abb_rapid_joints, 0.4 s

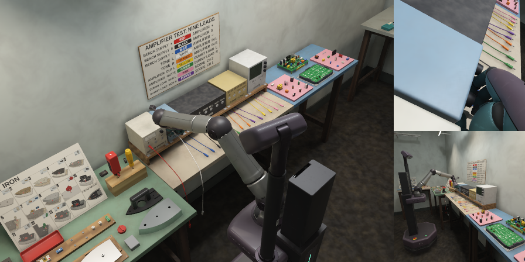R joints -8 46 2 60 -38 73 116, 700 -9 906, 23 6 -97, -1 -100 -7, 0, tips 15 37 106, 18 56 108, 7 45 62, -10 43 57, -22 42 51. Torso joints 547. Base. Camera -466 764 2113, 59 -47 -65, -66 -75 -6
MoveAbsJ [-7.9,45.7,1.8,60.1,-38.0,72.7,115.8], vmax, fine, tool0;
g_MoveTo 0.0;
Set_thumb [14.8,37.0,105.9];
Set_index [18.5,56.0,108.5];
Set_middle [6.7,44.9,62.5];
Set_ring [-9.9,42.8,56.6];
Set_little [-22.1,41.9,51.4];
Set_torso [546.7];
Set_base [0.0,0.0,0.0];

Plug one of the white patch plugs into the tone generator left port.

MoveAbsJ [-8.1,46.8,2.0,58.1,-37.9,73.1,115.1], vmax, fine, tool0;
g_MoveTo 0.6;
Set_thumb [21.0,55.9,94.0];
Set_index [23.2,36.4,93.7];
Set_middle [6.7,44.9,62.4];
Set_ring [-10.0,42.9,56.3];
Set_little [-21.8,41.9,51.4];
Set_base [0.1,0.0,0.0];
